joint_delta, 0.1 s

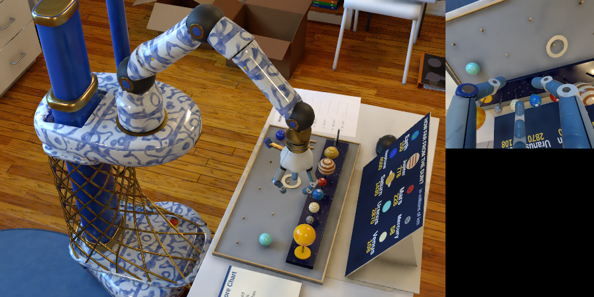R joints 9 39 -5 90 5 50 -59, 585 -111 133, 0 1 -100, 73 68 1, 51, tips 0 -35 147, 28 16 147, -28 16 147. Torso joints 518. Camera 782 -1259 1378, -24 68 -69, 95 31 -3

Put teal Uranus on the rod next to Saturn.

R532497499507501497474489t500504500i495497499m505497499
